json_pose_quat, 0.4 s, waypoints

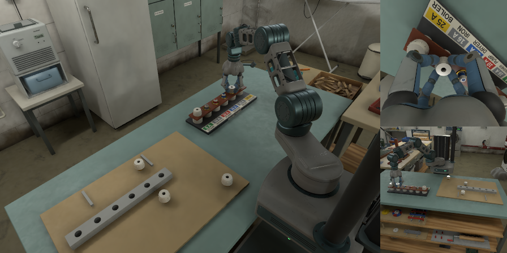R 623 -320 79, 0 0 -100, 16 99 0, 32, tips 0 -26 157, 26 0 157, 0 25 157, -25 0 157. Base. Camera -38 634 771, 56 -53 -64, -72 -69 -4
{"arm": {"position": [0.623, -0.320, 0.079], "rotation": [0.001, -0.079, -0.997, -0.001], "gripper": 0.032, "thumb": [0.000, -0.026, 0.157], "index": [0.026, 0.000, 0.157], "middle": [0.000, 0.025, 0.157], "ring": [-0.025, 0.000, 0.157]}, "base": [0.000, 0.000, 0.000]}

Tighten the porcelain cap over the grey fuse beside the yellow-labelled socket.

{"arm": {"position": [0.623, -0.320, 0.080], "rotation": [0.000, -0.516, -0.857, 0.000], "gripper": 0.017, "thumb": [0.000, -0.011, 0.150], "index": [0.003, 0.000, 0.145], "middle": [0.000, 0.003, 0.145], "ring": [-0.002, 0.000, 0.145]}}
